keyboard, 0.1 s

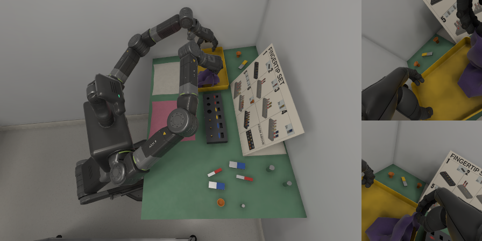R 66 707 637, 3 98 20, 100 -3 4, 0, tips 16 42 122, 23 55 124, 6 56 124, -10 42 56, -22 42 51. L 42 740 826, -5 100 7, -100 -5 1, 62, tips 15 -8 125, 24 -85 125, 6 -86 125, -10 -40 66, -21 -39 60. Base. Camera 846, -13 89 45, 99 14 0

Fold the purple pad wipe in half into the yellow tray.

R> a4 r14 s4 l2 L> a5 r6 s3
